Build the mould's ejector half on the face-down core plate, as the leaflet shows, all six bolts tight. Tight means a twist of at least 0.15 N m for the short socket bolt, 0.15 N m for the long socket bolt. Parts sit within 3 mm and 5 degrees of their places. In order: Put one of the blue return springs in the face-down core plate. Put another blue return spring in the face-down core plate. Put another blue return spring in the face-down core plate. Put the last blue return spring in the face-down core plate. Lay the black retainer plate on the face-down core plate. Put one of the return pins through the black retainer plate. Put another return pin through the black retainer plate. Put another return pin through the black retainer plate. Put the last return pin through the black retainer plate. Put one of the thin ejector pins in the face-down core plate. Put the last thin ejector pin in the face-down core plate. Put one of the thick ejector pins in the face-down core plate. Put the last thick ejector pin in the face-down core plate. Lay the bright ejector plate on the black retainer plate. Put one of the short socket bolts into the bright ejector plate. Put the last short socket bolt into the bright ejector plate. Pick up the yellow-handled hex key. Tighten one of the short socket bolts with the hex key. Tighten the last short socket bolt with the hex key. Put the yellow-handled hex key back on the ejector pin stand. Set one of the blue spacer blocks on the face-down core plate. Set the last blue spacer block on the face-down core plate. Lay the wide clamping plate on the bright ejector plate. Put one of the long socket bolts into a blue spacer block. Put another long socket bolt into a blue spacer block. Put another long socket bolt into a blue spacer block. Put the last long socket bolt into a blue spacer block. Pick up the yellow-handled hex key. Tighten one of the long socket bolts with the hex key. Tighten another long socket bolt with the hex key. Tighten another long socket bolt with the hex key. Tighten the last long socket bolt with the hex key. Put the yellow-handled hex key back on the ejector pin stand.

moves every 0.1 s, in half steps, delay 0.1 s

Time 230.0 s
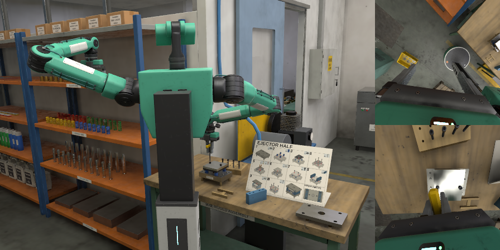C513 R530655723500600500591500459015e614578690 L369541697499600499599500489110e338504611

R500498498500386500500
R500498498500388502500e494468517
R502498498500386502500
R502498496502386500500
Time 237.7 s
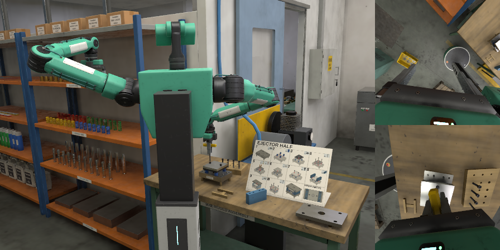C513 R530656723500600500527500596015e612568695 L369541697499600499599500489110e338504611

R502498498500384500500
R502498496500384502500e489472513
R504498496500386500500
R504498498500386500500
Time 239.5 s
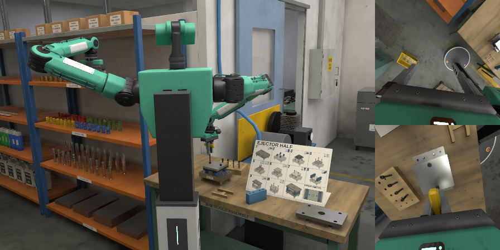C513 R530656723501600500426500433015e605550703 L369541697499600499599500489110e338504611

R502508498
R502508498500502502500
R502504498500514502500
R502500496502534500500
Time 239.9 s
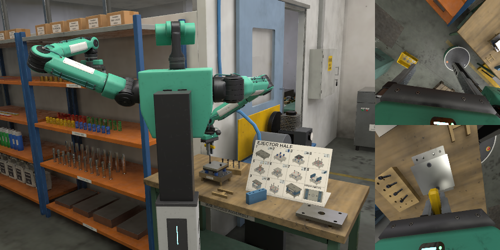C513 R530657723500600499424500434015e605551703 L369541697500600499599500489110e338504611

R502500496502568500500
R502498498500598500500e507520493
R502498498498612502500
R502498498500616500500
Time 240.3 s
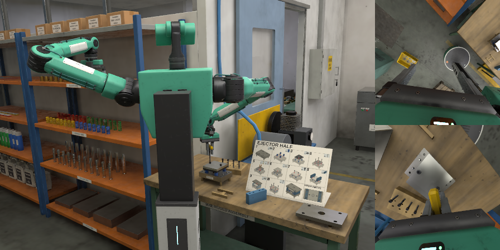C513 R530658723501600500401501486015e607554702 L369541697500600499599500489110e338504611

R500498498500614500500
R500498498500614500500e507524491
R500500498500614500500
R502500498500614500500
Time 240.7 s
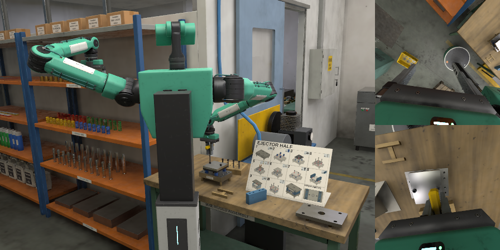C513 R530658723501600499426501567015e609560699 L369541697499600499599500489110e338504611

R502498498500614502500e509526487
R502498500500616502500
R502498500500616500500
R502498500500614500500
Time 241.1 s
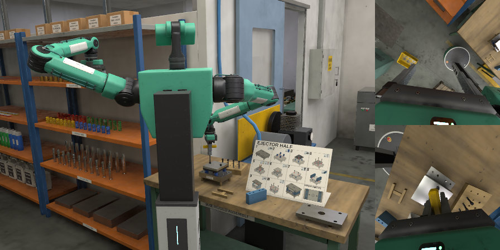C513 R530658723500600499503501600015e611566696 L369541697500600499599500489110e338504611

R502500498502614500500e505524489
R502500498502614500500
R502500498500616500500
R504500500498616500500
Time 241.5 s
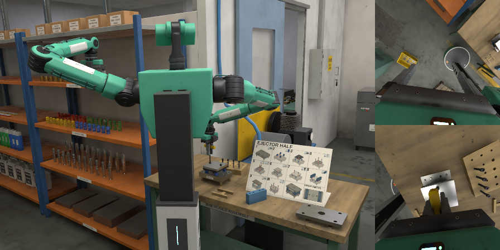C513 R530658723500600501578500563015e613572693 L369541697500600499599500489110e338504611

R504500498500616500500e503526488
R504500498500614500500
R504500498500614500500
R504500498500616500500
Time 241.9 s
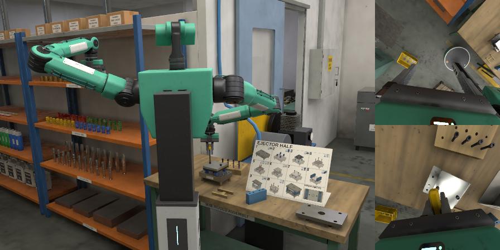C513 R530658723500600500595500470015e614580689 L369541697500600499599500489110e338504611

R504498498500616500500e498528486
R502498498500614500500
R502498498500614500500
R502500498500608500500e496530484
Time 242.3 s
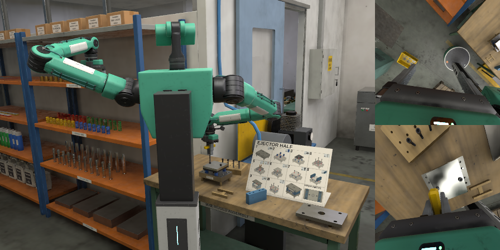C513 R530658723501600500548500412015e614585686 L369541697499600499599500489110e338504611

R502500498500566500500
hold
hold
hold
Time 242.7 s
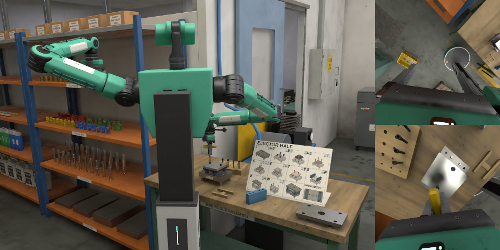C513 R530658723501600500510500400015e614589684 L369541697499600499599500489110e338504611

R502496498500488500500
R502492498500476500500
R502490498500478500500
R502490498500478500500
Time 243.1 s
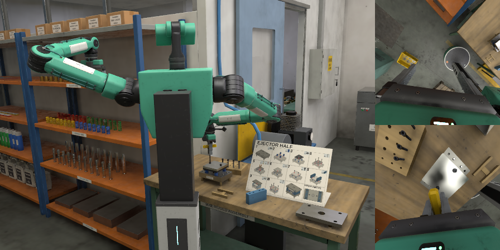C513 R530657723501600500521500402015e614588685 L369541697499600499599500489110e338504611

R502492496500446500500
R502494498500408500500e504470516
R502498500500390502500
R502498500500386500500
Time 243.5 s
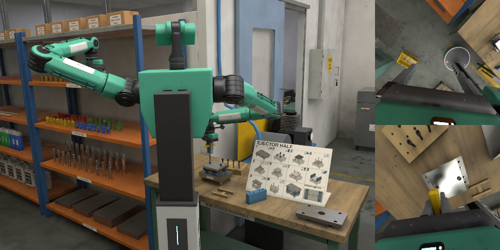C513 R530656723501600500565499424015e614585687 L369541697499600499599500489110e338504611

R500498498502386500500e498466518
R500498498500384502500
R500498498500384500500
R500498498500388500500
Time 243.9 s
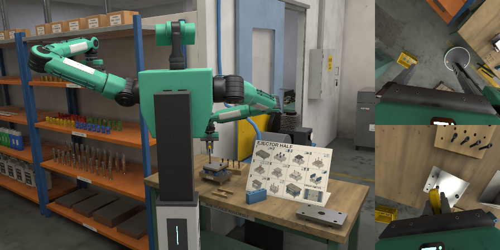C513 R530656723500600500600500501015e614578690 L369541697499600499599500489110e338504611

R500498498500386500500e496468517
R502498496500386500500
R502498496500384502500
R502498496500384502500e493472513
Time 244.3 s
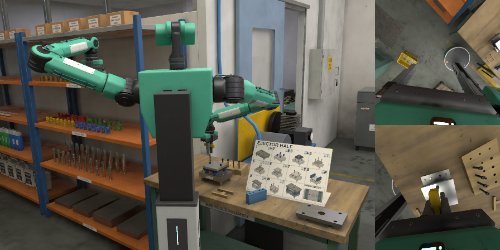C513 R530656723500600500564500577015e613572693 L369541697499600499599500489110e338504611

R502498496500388500500
R500498498502386500500
R502498498500386500500
R502498496500384500500e490470515
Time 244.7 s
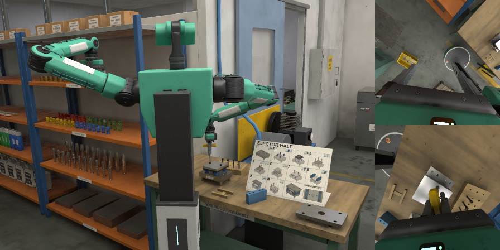C513 R530656723500600500484500599015e612566696 L369541697499600499599500489110e338504611

R504498496500386500500
R502498496500388500500
R504498498500386500500
R504498498500384500500e487470514
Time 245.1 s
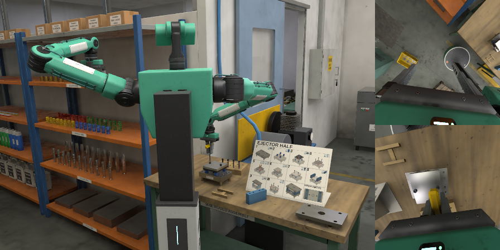C513 R530656722500600500414500551015e610560699 L369541697499600499599500489110e338504611

R504498498500386500500
R502498498500384500500
R502498498500386500500
R504498500500394500500e487472512
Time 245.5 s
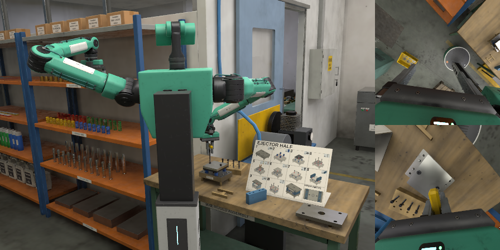C513 R530656722500600500406500467015e608554701 L369541697499600499599500489110e338504611

R504498498500434500500
R502498498
R502498498500496500500
hold
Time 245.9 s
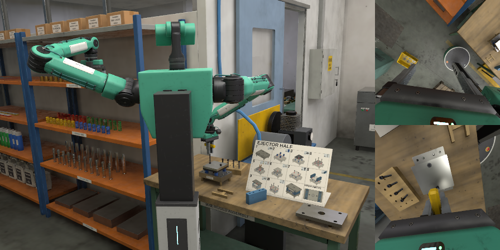C513 R530656723500600499426500433015e606551703 L369541697500600499599500489110e338504611

R502498498
hold
R502502498
R502506498
R502508498
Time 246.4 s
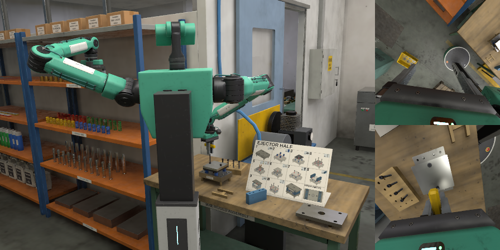C513 R530656723500600499426500433015e606551703 L369541697499600499599500489110e338504611

R502506498500502500500
R502504498500516500500
R502500496500534500500
R502498496502568500500
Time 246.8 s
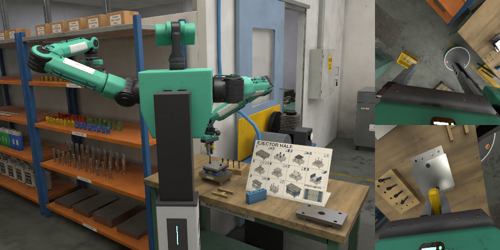C513 R530658723500600499420500439015e606552703 L369541697500600499599500489110e338504611

R502498496500596500500
R500498498498610500500
R500498498500612500500
R500498498500614500500e509520491
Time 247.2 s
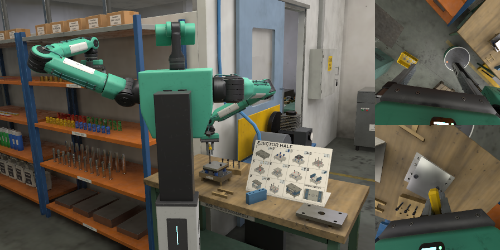C513 R530658722501600499402501517015e608559700 L369541697499600499599500489110e338504611

R500498498500614502500
R500498498500612502500
R500498498500612500500
R502498500500614502500
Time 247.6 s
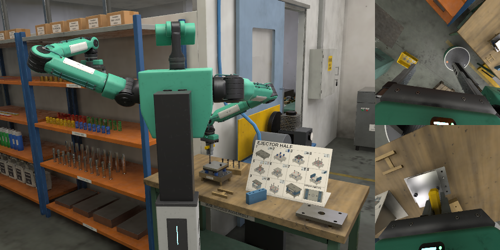C513 R530658723500600500449500586015e611564697 L369541697499600499599500489110e338504611

R502498500500614502500e507526487
R502498500500612500500
R502498500500614500500
R502498500502614500500
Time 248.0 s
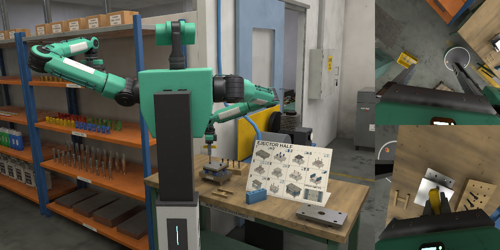C513 R530658723500600500521500598015e612568695 L369541697500600499599500489110e338504611

R502498500502612500500e503524490
R502500498500612500500
R504500498500612500500
R504500498500614500500
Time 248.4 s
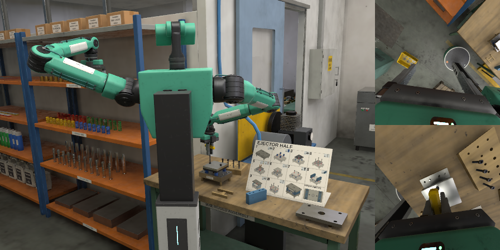C513 R530658723500600500587500548015e613575692 L369541697500600499599500489110e338504611

R504500498500614500500e501526488
R504500498500612500500
R504500498500614500500
R504498498500612500500
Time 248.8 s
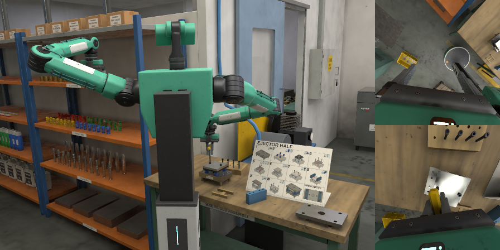C513 R530658723501600500589500455015e614583688 L369541697500600499599500489110e338504611

R504498498500610500500e498528486
R502498498500592500500
R502498498500570500500
R502498498502540500500
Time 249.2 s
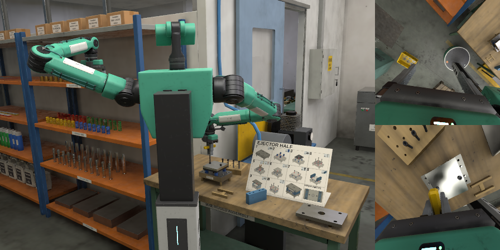C513 R530658723501600500541499409015e614588685 L369541697500600499599500489110e338504611

R502498498500516500500
hold
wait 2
R502498496500504502500
R502498496500500502500
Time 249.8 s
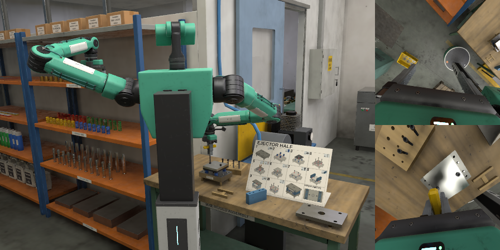C513 R530658723501600500535499406015e613589685 L369541697500600499599500489110e338504611

R502498496500492500500
R502498498500484500500
R502498498500480500500
R502492498500484502500
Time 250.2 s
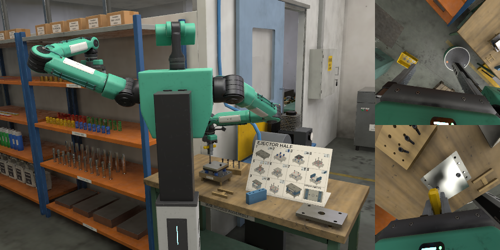C513 R530658723501600500542500409015e614588685 L369541697499600499599500489110e338504611

R502484498
R502472496500492500500
R504458496500484500500e505470511
R506462495500462500500
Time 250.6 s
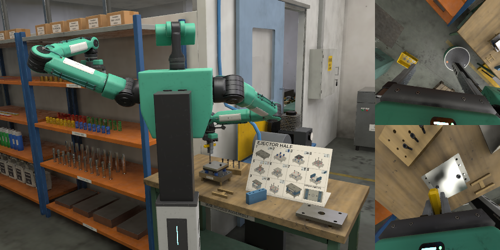C513 R530654723500600500550500413015e615585686 L369541697499600499599500489110e338504611

R509480491500436500500
R511492489500416500500
R513494488500406500500
R515496488500402500500
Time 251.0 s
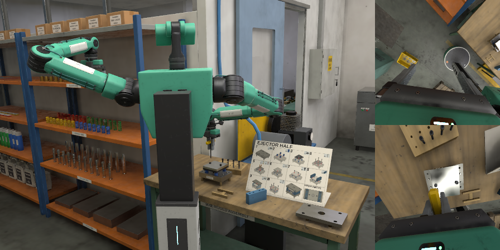C513 R532650722500600500581500441015e617580686 L369541697500600499599500489110e338504611

R513496488500402500500e509470505
R513496486500402500500e509468505
R513496486500404500500e508472503
R513496488500404500500e508474501
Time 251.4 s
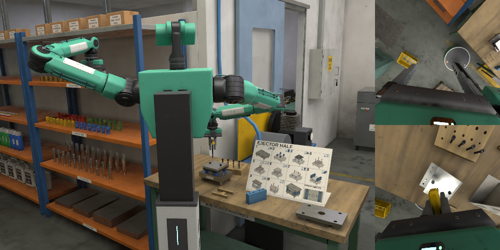C513 R534649719500600500599500512015e619574687 L369541697499600499599500489110e338504611

R515496488500402500500
R513496488500400500500
R513496486500400500500
R513494488500402500500e508474501
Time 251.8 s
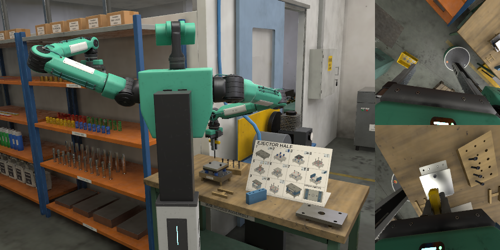C513 R537649717501600500565500576015e621569687 L369541697499600499599500489110e338504611

R513496488500400500500e508472501
R513496488500402500500e506472501
R513496488500402500500
R513496486498402500500
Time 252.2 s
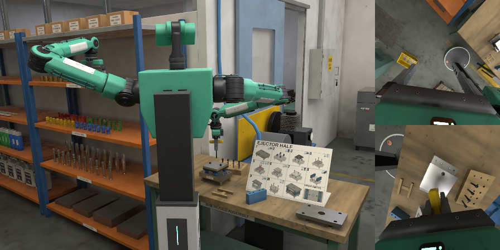C513 R539648715501600500496500600015e623563687 L369541697499600499599500489110e338504611

R513496486498402500500
R513496488500402500500e506476499
R513496488500402500500e508472499
R513494488500404500500e506472499
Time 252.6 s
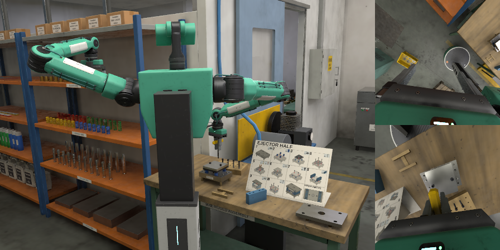C513 R542648713500600500430500571015e624559686 L369541697499600499599500489110e338504611

R513496488500410500500e502478500
R511496489500418500500e506482497
R509498491500430500500e504482500
R507500493500440500500
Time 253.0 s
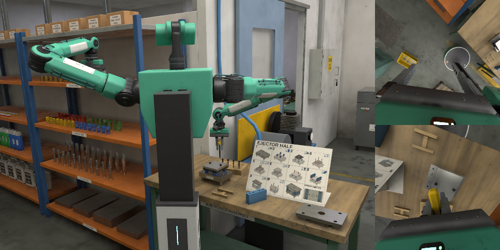C513 R544647711500600500401500511015e625554686 L369541697499600499599500489110e338504611

R507506493500452500500
R506512495500468500500
R504518496500484500500
R502516496
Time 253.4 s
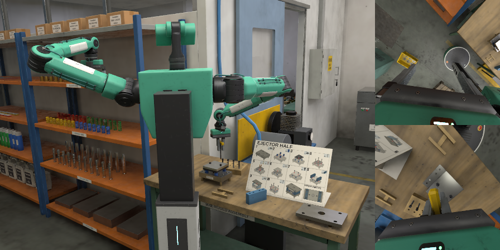C513 R545649710500600500403500475015e625552686 L369541697499600499599500489110e338504611

R500508498
hold
R502500498
R502500498500498500500
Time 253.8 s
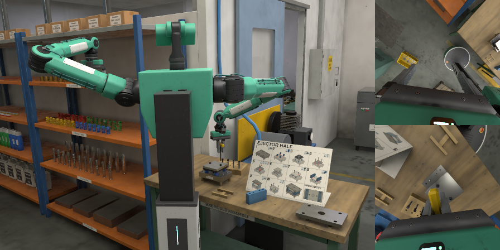C513 R545651710500600500404500473015e625554686 L369541697499600499599500489110e338504611

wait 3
R502498498
hold
hold
R502508496
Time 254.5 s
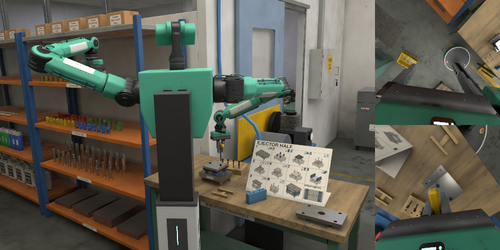C513 R545651710500600500404500472015e624554686 L369541697499600499599500489110e338504611

R499516494
R499516494
R502512498
R502508498
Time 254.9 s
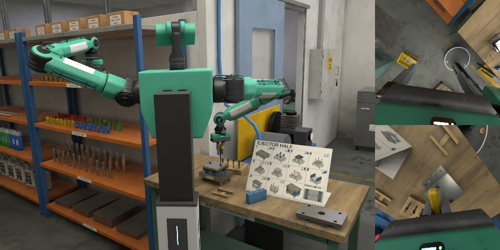C513 R545654709501600499404500472015e624555687 L369541697499600499599500489110e338504611

R500506498
R500506498
R502506498500504500500
R502504498500516502500
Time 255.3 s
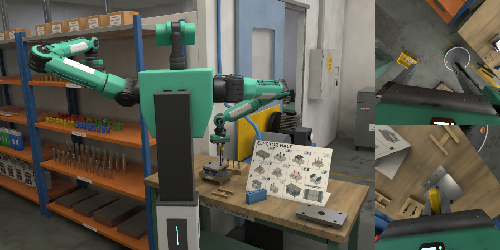C513 R545656709500600499404500472015e624556687 L369541697499600499599500489110e338504611

R502502498500534502500
R502500498500568500500
R500498498500600500500e505522489
R500498498500612500500
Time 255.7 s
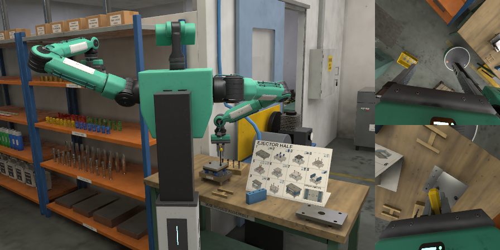C513 R545657709500600500401500511015e625559685 L369541697499600499599500489110e338504611

R500498498500614500500
R500498498500616502500
R500498498500614502500e506524485
R500498500500614502500
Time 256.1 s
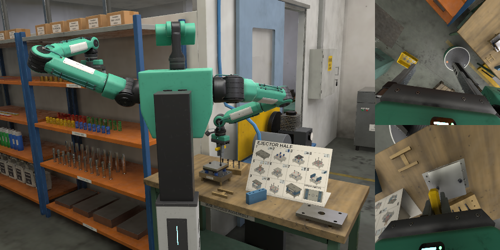C513 R545657709500600500445500583015e626566682 L369541697499600499599500489110e338504611

R500498500500616500500
R502498500500618500500
R502498500500614500500e503522488
R502498500500616502500
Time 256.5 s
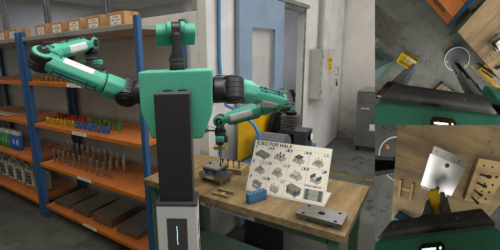C513 R545657710500600500528500596015e627572678 L369541697499600499599500489110e338504611

R502498500500616500500
R502498498500616500500e500524486
R504498498500616500500
R504498498500616500500
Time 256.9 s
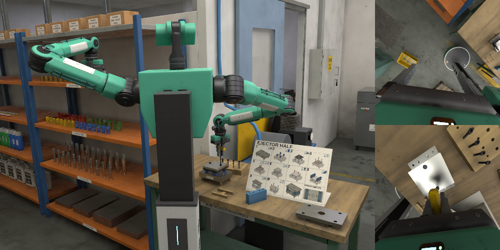C513 R545657710500600500592500539015e628577675 L369541697499600499599500489110e338504611

R504498498500614500500
R502498498500616498500e497524490
R502498498500618498500
R502498498500616500500
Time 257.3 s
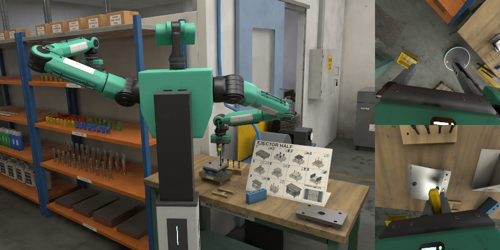C513 R545657710501600500589499455015e628583671 L369541697499600499599500489110e338504611

R504498496500616502500e498524482
R502498496500616500500
R502498496500608500500
R502498498500568500500
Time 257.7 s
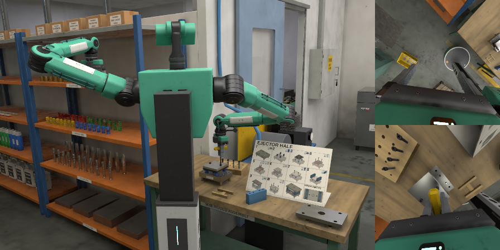C513 R545657709501600500523500403015e627589668 L369541697499600499599500489110e338504611

hold
hold
R502498498500500500500
R502498498500498500500
R502496498500486500500
